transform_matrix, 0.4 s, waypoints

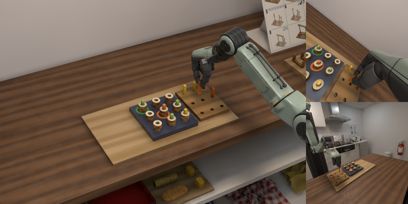R 580 94 126, 1 0 -100, 100 -4 1, 0, tips 19 43 149, 22 67 151, 8 52 83, -13 49 74. Camera -551 975 1174, 66 -41 -63, -50 -87 3
matrix: 0.041 0.999 0.009 0.580 0.999 -0.041 -0.001 0.094 0.000 0.009 -1.000 0.126; gripper: 0.000; thumb: 0.019 0.043 0.149; index: 0.022 0.067 0.151; middle: 0.008 0.052 0.083; ring: -0.013 0.049 0.074

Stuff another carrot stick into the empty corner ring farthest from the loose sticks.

matrix: 0.028 1.000 0.003 0.558 1.000 -0.028 0.001 0.186 0.001 0.003 -1.000 0.135; thumb: 0.020 0.049 0.147; index: 0.023 0.060 0.149; middle: 0.008 0.053 0.080; ring: -0.013 0.049 0.072
